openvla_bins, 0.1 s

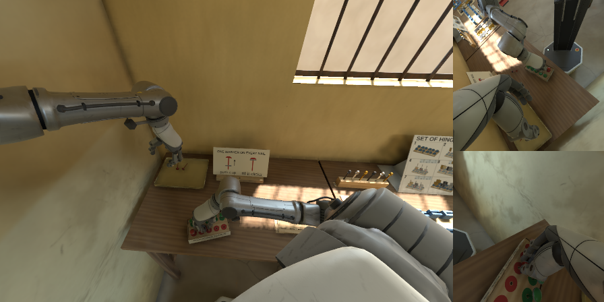R -88 319 713, 0 73 69, -96 20 -22, 4, tips 16 38 135, 26 58 136, 7 58 136, -11 43 71. L -239 24 629, -53 55 65, -83 -51 -24, 55, tips 13 -15 134, 25 -86 136, 7 -86 135, -11 -44 71. Base. Head -34 43. Camera 1602, 0 -73 -68

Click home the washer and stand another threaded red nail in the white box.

128 128 128 128 128 128 0 128 130 128 128 128 128 128 127 128 128 128 128 128 128 128 128 128 128 134 128 128 128 128 128 128 128 128 128 128 128 128 128 128 128 128 128
